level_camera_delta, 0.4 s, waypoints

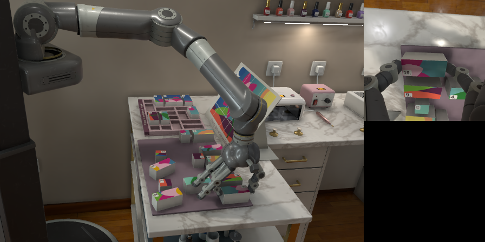R 210 664 886, 0 100 1, -98 0 -21, 81, tips 0 -54 176, 30 120 161, 0 50 178, -30 121 160. Base. Camera 717, 3 44 90, 100 -6 0

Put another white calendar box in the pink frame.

R500480500500500500484t500511500i500489509m500487499r500488509
